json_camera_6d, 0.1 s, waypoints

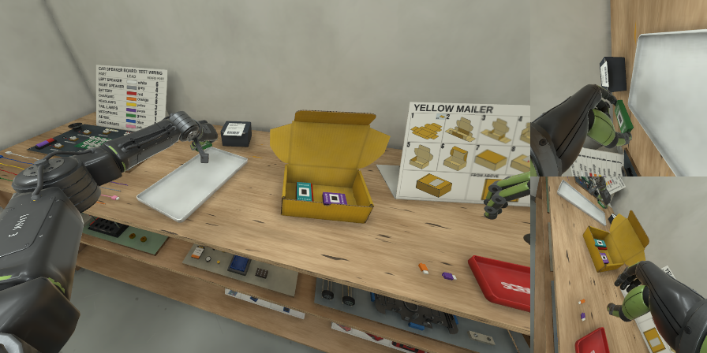R 391 74 324, 2 63 77, -54 -64 54, 37, tips 16 21 125, 20 72 125, 4 72 125, -12 73 122, -27 75 109. L -242 -123 794, -49 25 83, -71 43 -55, 38, tips 15 -11 124, 15 -85 126, 6 -44 64, -10 -41 57, -21 -41 52. Base. Head 16 39. Camera 482, 0 -78 -63
{"right": {"position": [0.391, 0.074, 0.324], "rotation": [-0.842, 0.431, -0.326, -0.539, -0.643, 0.543], "gripper": 0.037, "thumb": [0.016, 0.021, 0.125], "index": [0.020, 0.072, 0.125], "middle": [0.004, 0.072, 0.125], "ring": [-0.012, 0.073, 0.122], "little": [-0.027, 0.075, 0.109]}, "left": {"position": [-0.242, -0.123, 0.794], "rotation": [0.498, 0.867, 0.036, -0.714, 0.433, -0.550], "gripper": 0.038, "thumb": [0.015, -0.011, 0.124], "index": [0.015, -0.085, 0.126], "middle": [0.006, -0.044, 0.064], "ring": [-0.010, -0.041, 0.057], "little": [-0.021, -0.041, 0.052]}, "base": [0.000, 0.000, 0.000], "head": [0.287, 0.679]}

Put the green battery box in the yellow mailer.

{"right": {"position": [0.391, 0.074, 0.324], "rotation": [-0.841, 0.433, -0.325, -0.541, -0.648, 0.536], "gripper": 0.037, "thumb": [0.016, 0.021, 0.124], "index": [0.020, 0.073, 0.125], "middle": [0.004, 0.072, 0.125], "ring": [-0.012, 0.073, 0.122], "little": [-0.027, 0.075, 0.109]}, "left": {"position": [-0.241, -0.147, 0.759], "rotation": [0.498, 0.866, 0.034, -0.713, 0.432, -0.552], "gripper": 0.023, "thumb": [0.016, -0.033, 0.121], "index": [0.017, -0.063, 0.123], "middle": [0.006, -0.045, 0.063], "ring": [-0.010, -0.041, 0.057], "little": [-0.021, -0.041, 0.051]}, "base": [0.000, 0.000, -0.001], "head": [0.287, 0.679]}
